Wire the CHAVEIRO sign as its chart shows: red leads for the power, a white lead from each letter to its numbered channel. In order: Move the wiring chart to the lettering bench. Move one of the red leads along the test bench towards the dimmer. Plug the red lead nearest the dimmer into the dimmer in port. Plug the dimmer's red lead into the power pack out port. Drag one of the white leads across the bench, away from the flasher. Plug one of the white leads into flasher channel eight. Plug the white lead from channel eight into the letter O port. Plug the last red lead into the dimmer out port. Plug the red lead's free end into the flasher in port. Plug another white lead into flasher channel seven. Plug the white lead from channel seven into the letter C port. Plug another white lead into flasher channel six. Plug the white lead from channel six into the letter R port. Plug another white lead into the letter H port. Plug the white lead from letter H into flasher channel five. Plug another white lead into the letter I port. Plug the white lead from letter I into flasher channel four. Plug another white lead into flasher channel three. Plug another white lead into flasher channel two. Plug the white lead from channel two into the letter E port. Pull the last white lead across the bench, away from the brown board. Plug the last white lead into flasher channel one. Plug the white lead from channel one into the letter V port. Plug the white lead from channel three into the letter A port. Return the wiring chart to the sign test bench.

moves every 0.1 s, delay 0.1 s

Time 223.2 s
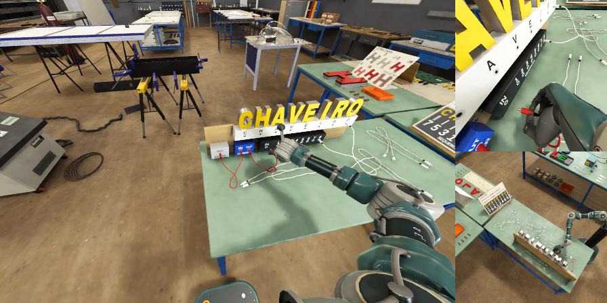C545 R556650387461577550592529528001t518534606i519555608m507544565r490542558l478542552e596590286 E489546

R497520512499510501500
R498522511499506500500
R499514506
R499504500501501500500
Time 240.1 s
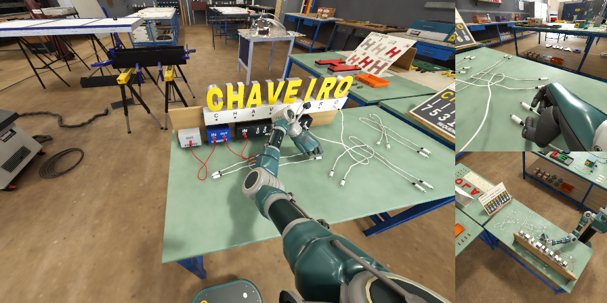C545 R594630374553581525545498411011t517529607i518565608m506544574r490540566l479539560e521604311 E489546

R499507498500500501500
hold
hold
hold
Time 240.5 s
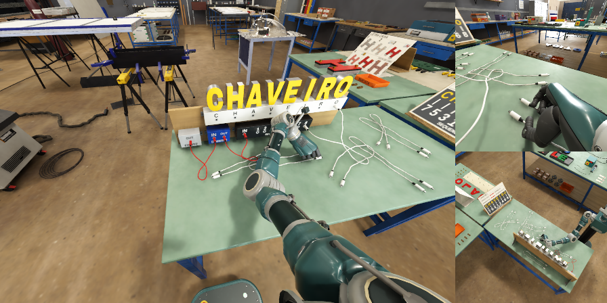C545 R593633374553581525545498411011t517529607i518565608m506544574r490541566l479539560e522606310 E489546

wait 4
R505499502500499500500
R511500506
R514503508500498499500
R512508507
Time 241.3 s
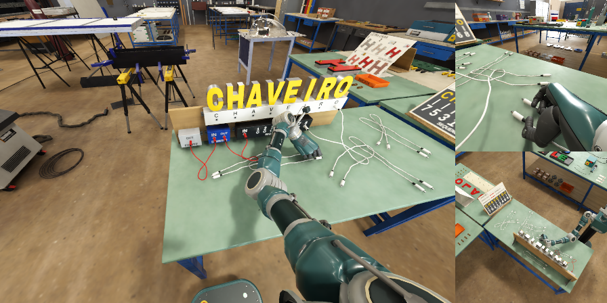C545 R596633375552581525546498411011t517529607i518565608m506544574r490540566l479539560e525604311 E489546

R508511504500498500500
R504512502500498500500
R501512500501498500500
R500510499
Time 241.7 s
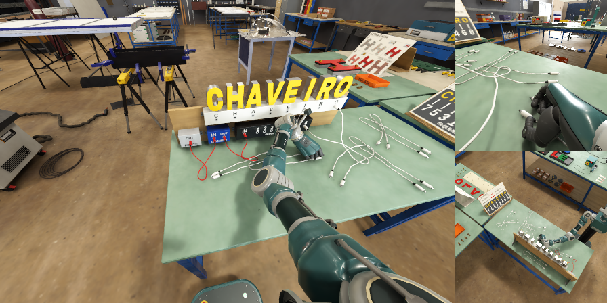C545 R600638378552581526548497413011t517529607i518565608m506544574r490541566l479539560e529604312 E489546

R499507498
hold
Ri499502500
hold
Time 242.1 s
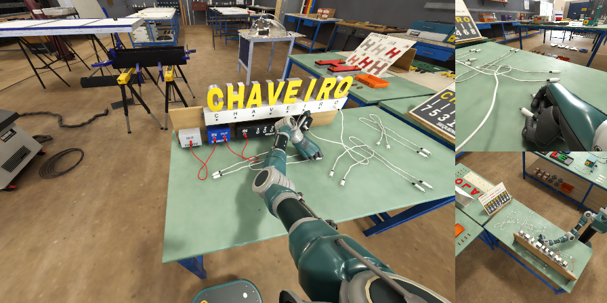C545 R601640378552581527549497413010t517529607i518563607m506544574r490540566l479539560e530604312 E489546

hold
R499504498r500499500l500499500
R499502498t500503500i499499501
Rt501505500i500497501
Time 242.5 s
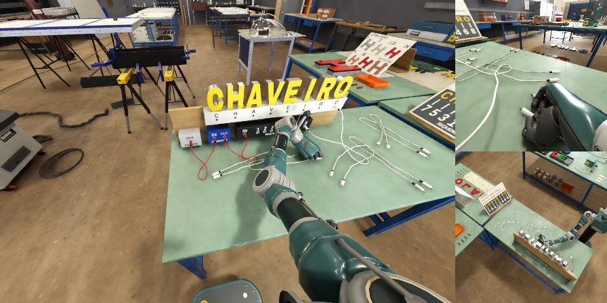C545 R601640378552581527550497413010t517529607i518564607m506544574r490540566l479539560e530604312 E489546

R499501498t500505500i500496501
Rt500504500i500495501r500501500l500501500
Ri501495500
Ri501495500
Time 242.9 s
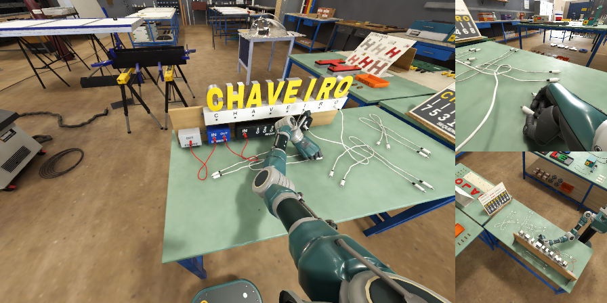C545 R600640378552581527549498413003t517534607i518560608m506544574r490540566l478539560e529604311 E489546

Rt500502500i501494500
Rt500501498i500497498r500500499
Rt501505496i501494496m500500497r500500497l501500498
Rt501509495i502491494
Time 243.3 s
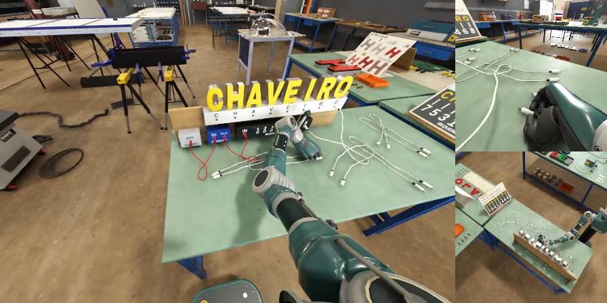C545 R600640378552581527549498413001t517534607i519556609m506544574r490540566l478539560e529604311 E489546

Rm500500497r500500497l501500497
Rm500500497r500500497
R499500500m500500497l501500498
R499496499m500500497r500500497l500500498
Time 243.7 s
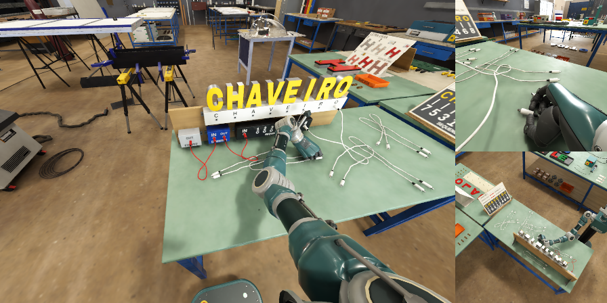C545 R600640378552581527549498413001t517534607i520556608m506544569r490540562l479539556e529605311 E489546

R499492499m500500497l500500498
R498487498t501508496i500493496m500500497r500500497l500500498
R499482498t501505497i499495497m500500497r500501497l500501498
R499477498500500499500t501504498i499496498m500501498l500501498
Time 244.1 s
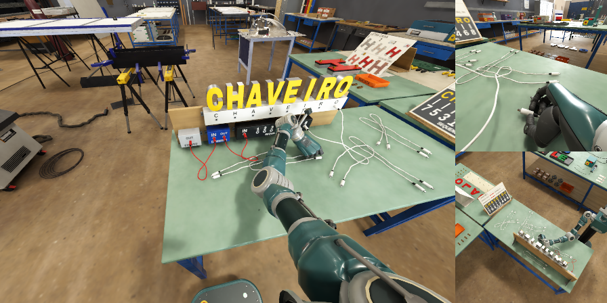C546 R600636378552581528550498413001t517534607i520556608m506544566r490540559l479540554e528604311 E489546

R500474499e497490506
R499482499r500502499l500501499
Rm500500501
hold
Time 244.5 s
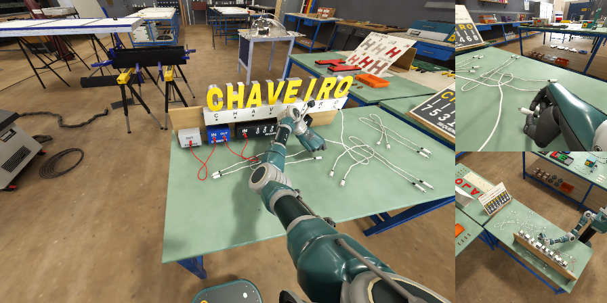C545 R600628378552581528549498413002t517534607i518556608m506545564r490542557l478541552e527602313 E489546

hold
hold
R500481495
R501462491
R501451488500499500500
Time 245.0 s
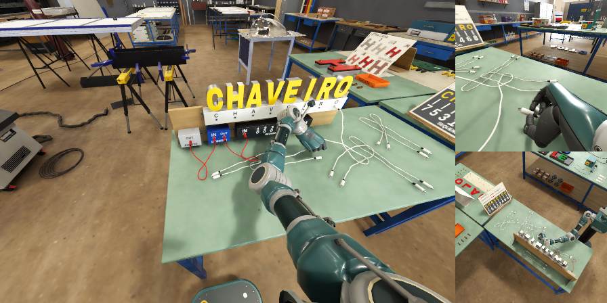C546 R600625377552581527549497413001t517534607i518556608m506544565r490543557l478541552e526601313 E489546

R501450487500498500500
R502448488499497499500
R502447488499496499500
R502446487499494499500
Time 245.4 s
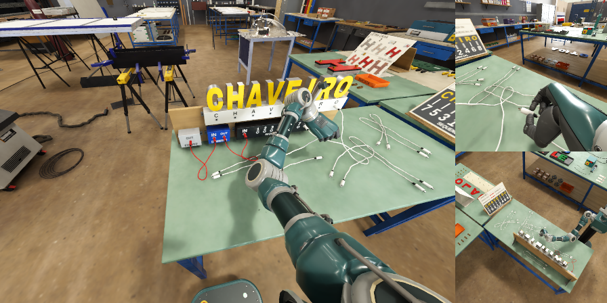C545 R601604373551581529552497415001t517534607i518556608m506544565r490543557l478541552e523598315 E489546

R501446487500493499500e496484507
R501447487500492499500e496481508
R501447487499490499500
R502448487498487498500
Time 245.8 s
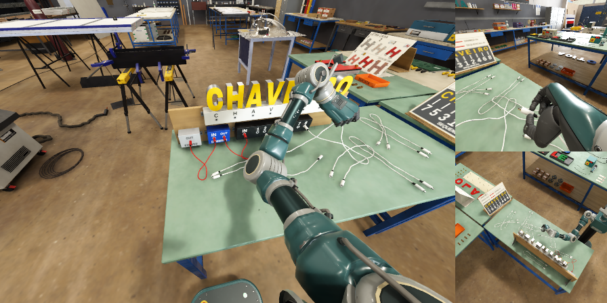C545 R602581368548581534561497420001t517534607i518556608m506544565r490543557l478541552e522591318 E489546

R502451488499485498500
R501461492499483498500
R500473495499482498500
R499487498499481498500e506506499
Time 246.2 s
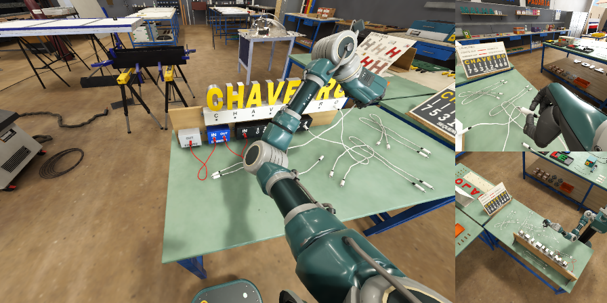C545 R602561365541581542576494436001t517534607i518556608m506544565r490543557l478541552e521584320 E489546

R498496501499481498500e511514497
R498507505499481498500e515522494
R498516508500481498500e519528491
R497526511500481497500e522536486
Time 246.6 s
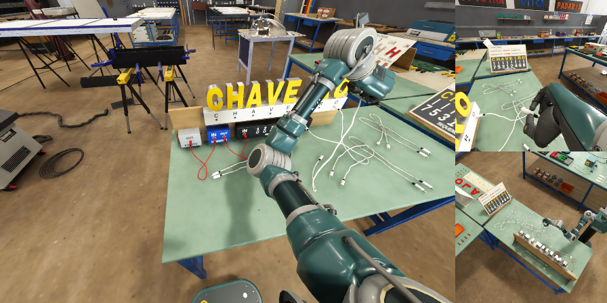C545 R602560366530581551591491460001t517534607i518556608m506544565r490543557l478541552e525589319 E489546

R496533514500482497500t500505498i501495497r500500501e525539481
R495540517500482498500t500504498e530541476
R495545520500483499500t500505498i501494497r499500500e534541472
R495548521500485499500t500506497m500500499r499500499e533537470
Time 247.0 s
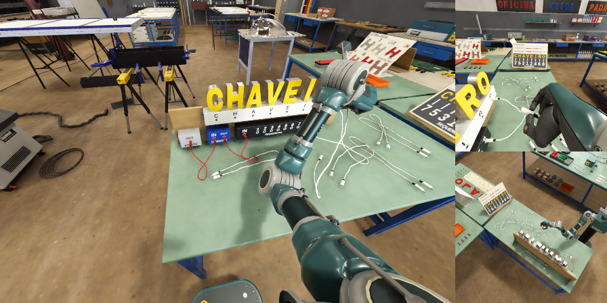C545 R600574373518580557598488486001t517534607i519556608m506544565r490543558l478541552e535605311 E489546

R495548521500487499500t500507496i501493496m500501498l500500499e521530472
R495548521501489499500t501508496i502492496r500500498e507523477
R494547522501491499500t501509496i502492495e501519481
R494547523501492499500i502491495r500501499
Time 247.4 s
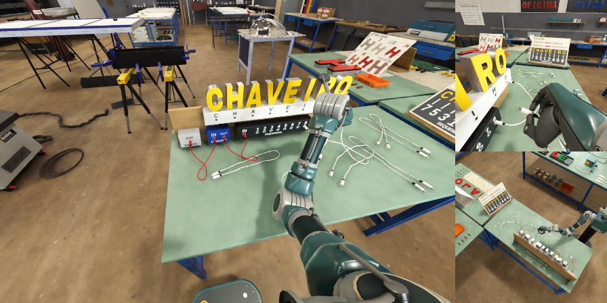C545 R598595382508581559599486506002t517534607i519556608m506545563r490542557l478541551e543618299 E489546

R495547523501493500500t501509495
R496545522501496500500
R496542520500498500500
R495536518e506502496
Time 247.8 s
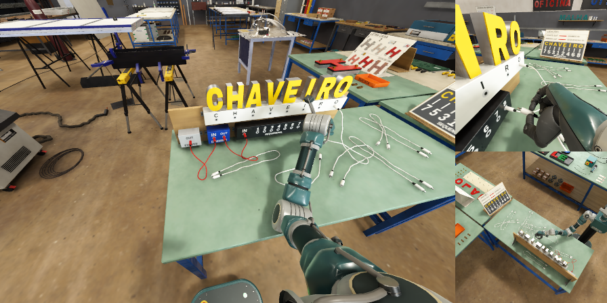C545 R596615393502580560598485516002t518534607i520555608m506545563r490543556l478541551e543624294 E489546

R496530515e507500498
R499517508
Rt501508496i501493496
Rt500507496
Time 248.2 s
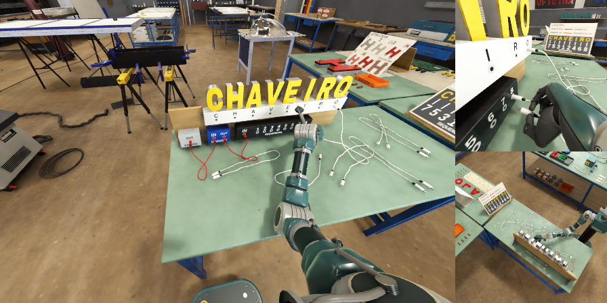C545 R595628399502580559598485517002t518534607i520555608m506545563r490543556l478541551e544624292 E489546

R499498499t500504498i500496498
R499499500m500499501r500500501l501500501
R498501505498498499500r500499501
R497502509496497499500
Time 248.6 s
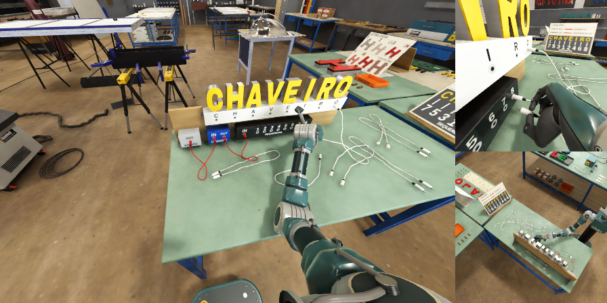C545 R595628399502580560598485517002t518534607i519555609m506545563r490543556l478541551e544624293 E489546

R497501512495497499500
R497500512495497499500
R498499507
hold
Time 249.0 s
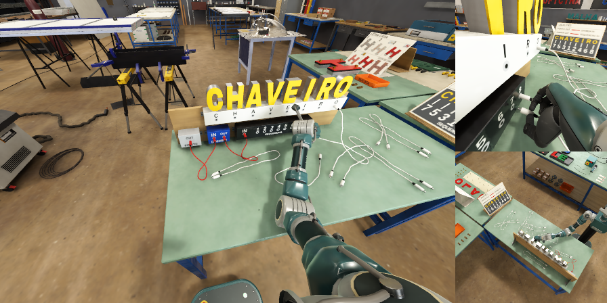C545 R594630404500584554596485522001t517534607i519555609m506544564r490542557l478541552e545620297 E489546

hold
hold
R498499501
R497499504
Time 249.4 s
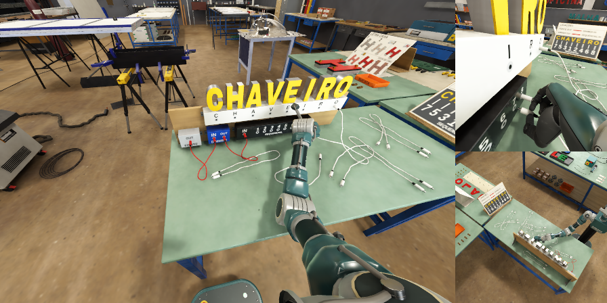C545 R594629405500585553596486523001t517534607i519555609m506544564r490542557l478541552e546619298 E489546

R497499505
R498499505
hold
Rt501505498i500495497m500500501r500500501l500500501
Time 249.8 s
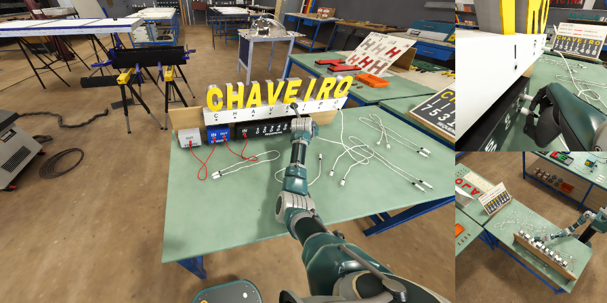C545 R593630407500585553596486523001t517534607i519555609m506544564r490542557l478541552e545618299 E489546

Rt502506497r500501500
Rt502507497i501494496m500500499r500501499l500500499
Rt502508496i501493496m500501499
R499499500i502492495
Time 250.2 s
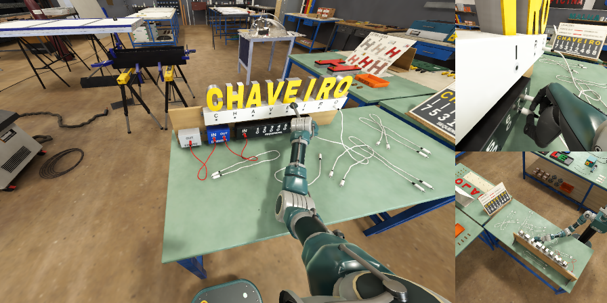C545 R593630407500584553596485523001t517534607i519555609m506544564r490543557l478541552e545618299 E489546

R499499501t502509495m500501499r500500499
Rm500500499
Rl500501500
hold
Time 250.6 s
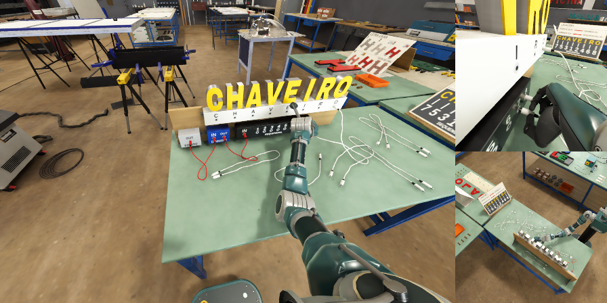C545 R593630408500585553596485522002t517534607i520555608m506545563r490543556l478541551e545618300 E489546

hold
R498498501
R497497501
R496496501
R496496501
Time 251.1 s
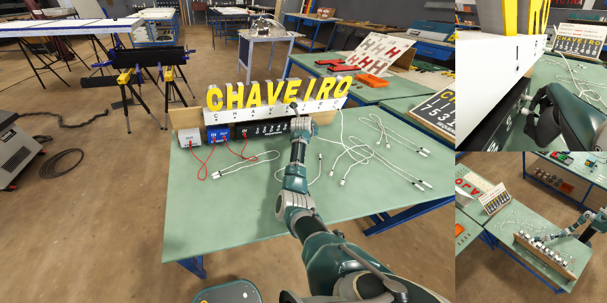C545 R593629408500585553596485522001t517534607i520555608m506545563r490543556l478542551e545617300 E489546

hold
hold
R498498500
hold
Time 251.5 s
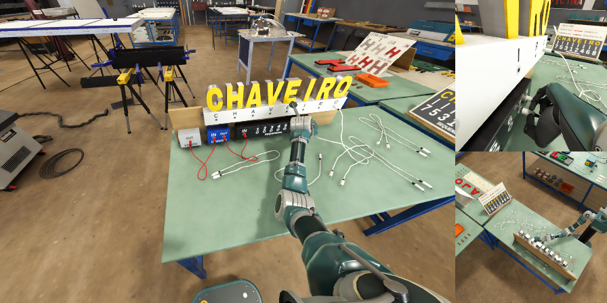C545 R593629408500585553596485522001t517534606i520556608m506545563r490543556l478542551e545617300 E489546

hold
hold
R497499500500502500500t504514493i502486491m500500501l501499501
R496498500500504500500t504521488i503480486r500500501
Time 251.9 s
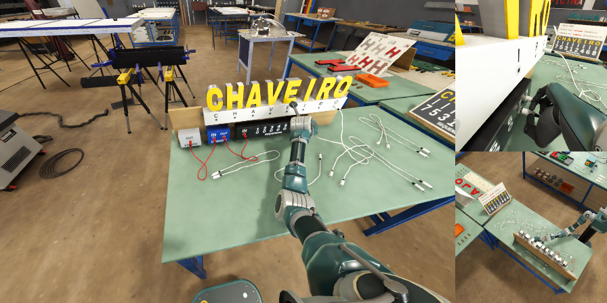C545 R593629408501585553596485522001t517534606i520556608m506545563r490543556l478542551e545617300 E489546

R496498502500503500500t505522486i504479484l501500500
R497499503t505523486r500500499
R497499504r500500499
R497498505m500500499
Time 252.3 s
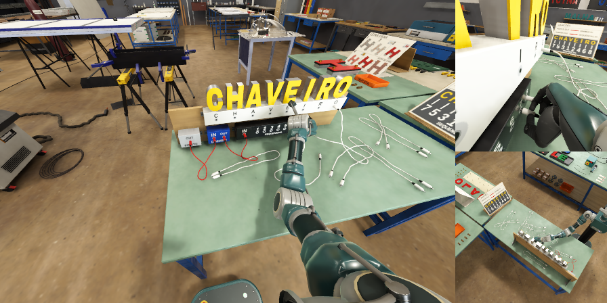C545 R592629409502585553597486518001t516534607i519556609m506545563r490543556l478542551e544616302 E489546

hold
R498498503500500500500
hold
hold
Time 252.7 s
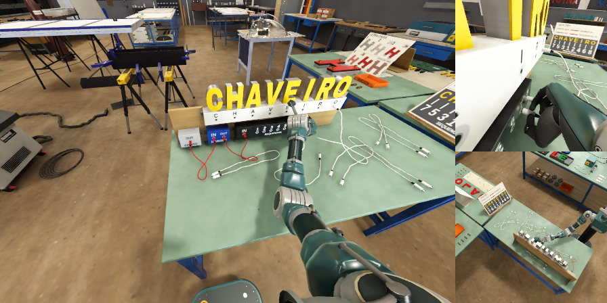C545 R592629409503585553597486518001t516534607i519556609m506545563r490543556l478542551e544616302 E489546

R497499504
R497499506
R497499507
R496498508
